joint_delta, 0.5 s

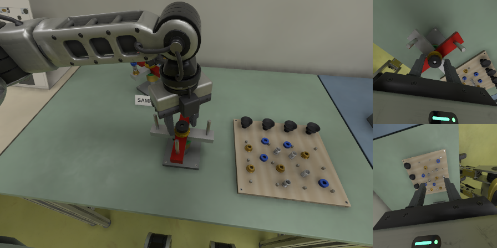R joints 103 73 -76 122 -72 110 -37, 330 -300 1052, 0 0 -100, -100 0 0, 47. L joints 85 26 -83 113 -93 96 120, 363 49 928, 0 0 -100, 56 -83 0, 47. Torso joints 376. Base. Camera 115 9 1243, 62 7 -78, 12 -99 0

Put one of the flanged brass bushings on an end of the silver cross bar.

R500500500500500500500499 L497500504500498503674501 B500500500
